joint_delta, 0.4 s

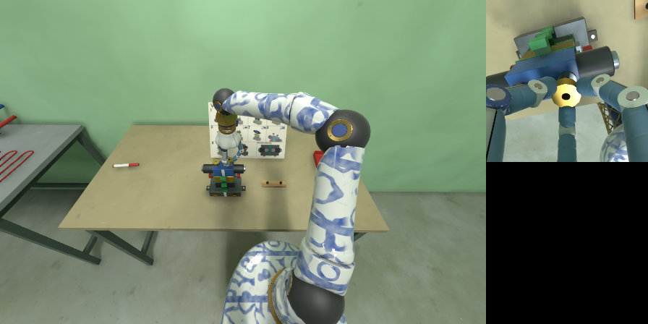R joints 19 43 71 89 -41 78 -169, 499 206 215, 0 1 -100, -71 -70 -1, 22, tips 0 -19 146, 16 9 146, -16 10 146. Torso joints 569. Base. Head 0 48. Camera 19 151 732, 67 0 -74, 0 -100 0

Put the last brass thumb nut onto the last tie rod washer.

R498507493511492485505485t500514493i481490489m518490490 B500500500
